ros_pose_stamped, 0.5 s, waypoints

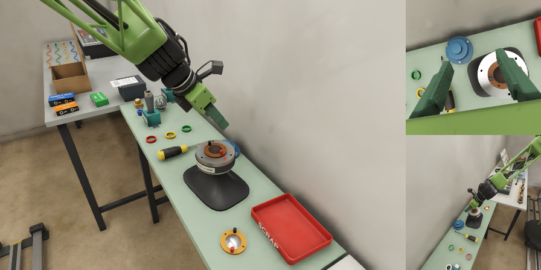R 1046 -87 185, 46 -36 -81, -62 -78 -1, 68. Base. Camera 504 -286 530, 75 33 -57, 39 -92 -2
pose: {position: {x: 1.0465, y: -0.0868, z: 0.1849}, orientation: {x: 0.899, y: -0.315, z: 0.289, w: 0.098}}
gripper: {position: 0.0681}
base: {forward: 0.0000, left: 0.0000, turn_left: 0.000}

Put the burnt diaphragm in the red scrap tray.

pose: {position: {x: 0.9701, y: -0.0871, z: 0.1854}, orientation: {x: 0.917, y: -0.258, z: 0.292, w: 0.081}}
